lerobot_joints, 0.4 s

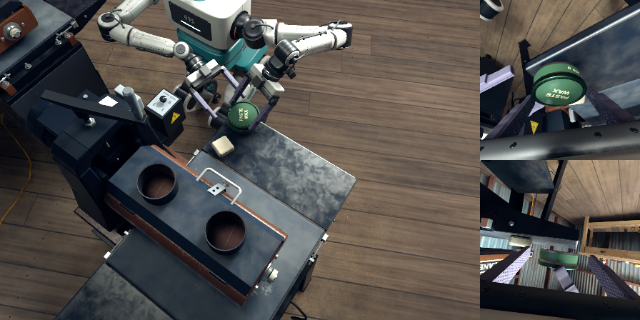R joints 94 -2 -91 105 -145 33 -116, 337 324 869, 20 93 -31, -98 21 0, 128. L joints 69 117 -39 125 120 -72 -4, 356 399 901, 57 -22 -79, 36 93 0, 114. Torso joints 113. Camera 919 786 1914, -36 -26 -90, -58 81 0
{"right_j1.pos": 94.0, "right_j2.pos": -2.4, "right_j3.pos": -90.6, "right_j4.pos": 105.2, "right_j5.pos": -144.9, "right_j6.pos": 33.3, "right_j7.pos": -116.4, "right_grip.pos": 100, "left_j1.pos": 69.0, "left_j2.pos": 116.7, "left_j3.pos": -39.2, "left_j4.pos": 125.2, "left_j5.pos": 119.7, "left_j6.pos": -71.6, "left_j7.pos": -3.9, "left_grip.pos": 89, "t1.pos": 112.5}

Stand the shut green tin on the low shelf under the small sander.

{"right_j1.pos": 94.8, "right_j2.pos": -1.3, "right_j3.pos": -90.3, "right_j4.pos": 106.6, "right_j5.pos": -144.2, "right_j6.pos": 33.5, "right_j7.pos": -116.3, "right_grip.pos": 100, "left_j1.pos": 70.8, "left_j2.pos": 117.6, "left_j3.pos": -40.6, "left_j4.pos": 125.4, "left_j5.pos": 121.8, "left_j6.pos": -72.3, "left_j7.pos": -7.1, "left_grip.pos": 81, "t1.pos": 112.6}
